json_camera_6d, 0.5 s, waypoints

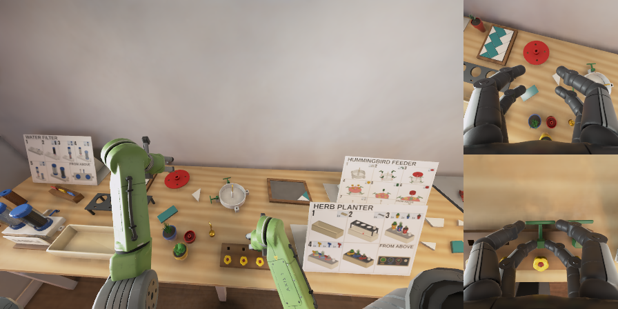R 119 384 664, 1 61 79, 100 3 -4, 46, tips 18 -31 147, 18 30 147, -18 12 147, -18 -13 148. L -284 51 617, -11 18 98, 98 -12 14, 46, tips 18 31 147, 18 -31 147, -18 -33 147, -18 33 147. Base. Camera 767, 0 -76 -65
{"right": {"position": [0.119, 0.384, 0.664], "rotation": [0.047, -0.794, 0.607, 0.999, 0.031, -0.037], "gripper": 0.046, "thumb": [0.018, -0.031, 0.147], "index": [0.018, 0.030, 0.147], "middle": [-0.018, 0.012, 0.147], "ring": [-0.018, -0.013, 0.148]}, "left": {"position": [-0.284, 0.051, 0.617], "rotation": [-0.145, -0.977, 0.159, 0.983, -0.123, 0.137], "gripper": 0.046, "thumb": [0.018, 0.031, 0.147], "index": [0.018, -0.031, 0.147], "middle": [-0.018, -0.033, 0.147], "ring": [-0.018, 0.033, 0.147]}, "base": [0.000, 0.000, 0.000]}

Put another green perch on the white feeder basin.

{"right": {"position": [0.119, 0.370, 0.654], "rotation": [0.047, -0.794, 0.607, 0.999, 0.031, -0.036], "gripper": 0.046, "thumb": [0.018, -0.031, 0.147], "index": [0.018, 0.030, 0.147], "middle": [-0.018, 0.002, 0.144], "ring": [-0.018, -0.001, 0.144]}, "left": {"position": [-0.284, 0.051, 0.617], "rotation": [-0.145, -0.977, 0.159, 0.983, -0.123, 0.137], "gripper": 0.046, "thumb": [0.018, 0.031, 0.147], "index": [0.018, -0.031, 0.147], "middle": [-0.018, -0.032, 0.147], "ring": [-0.018, 0.033, 0.146]}, "base": [0.000, 0.000, 0.000]}
